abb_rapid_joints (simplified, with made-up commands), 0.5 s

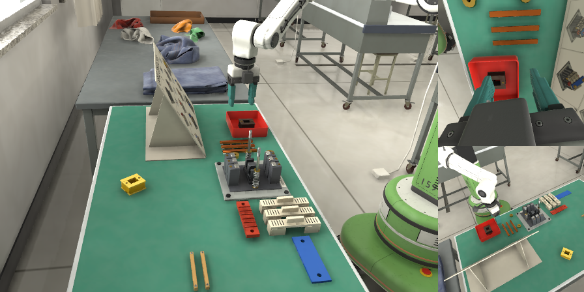R joints 81 93 -119 104 86 -61 -53, 729 -341 145, 0 -1 -100, 97 -22 1, 61. Torso joints 526. Base. Camera 1409 638 639, -46 -74 -49, -86 50 4
MoveAbsJ [80.5,93.2,-118.9,103.8,85.5,-61.1,-53.3], v10, fine, tool0;
g_MoveTo 60.6;
Set_torso [526.1];
Set_base [0.0,0.0,0.0];

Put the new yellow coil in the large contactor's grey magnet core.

MoveAbsJ [68.9,96.1,-112.0,99.6,92.7,-67.4,-57.6], v300, fine, tool0;
